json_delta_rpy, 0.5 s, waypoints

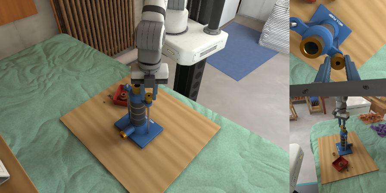R 493 343 1031, 0 0 -100, -79 61 0, 26. Camera 814 734 1538, -43 -56 -71, -79 61 0

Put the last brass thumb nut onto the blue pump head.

{"arm": {"position": {"x": 0.2, "y": 0.0, "z": -0.2}, "rotation": {"roll": 0.4, "pitch": 0.4, "yaw": 0.4}, "grip": 0.38}}
